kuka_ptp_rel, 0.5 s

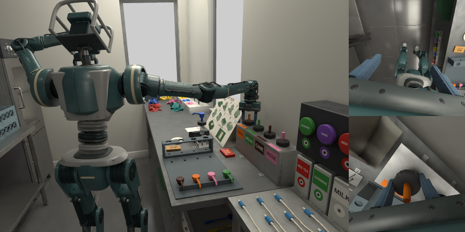R joints 34 76 -13 32 66 -91 -30, 278 -778 181, 0 0 -100, -38 -92 0, 52. L joints 142 41 -102 112 134 -97 70, 322 144 487, 0 0 -100, 0 -100 0, 110. Torso joints 476. Base. Camera -968 -473 595, 96 9 -28, 8 -100 -5

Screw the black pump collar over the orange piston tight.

R: PTP_REL {A1 -3.80, A2 0.71, A3 1.88, A4 2.19, A5 1.59, A6 0.62, A7 7.47}
R: GRIP(48.1)
L: PTP_REL {A1 0.02, A2 0.10, A3 0.01, A4 0.06, A5 0.00, A6 -0.02, A7 -0.01}
